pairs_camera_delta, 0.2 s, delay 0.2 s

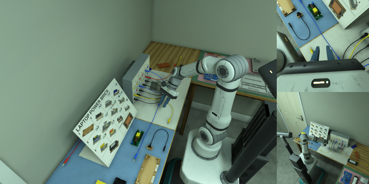R 156 78 1164, -38 85 36, -63 -52 57, 23. Base. Camera 965, -1 -73 -68

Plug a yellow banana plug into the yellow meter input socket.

position x=+49 y=+60 z=-1 rotation rx=-0.3 ry=-17.1 rz=-16.1 | base forward=+0 left=+0 turn_left=+0.0
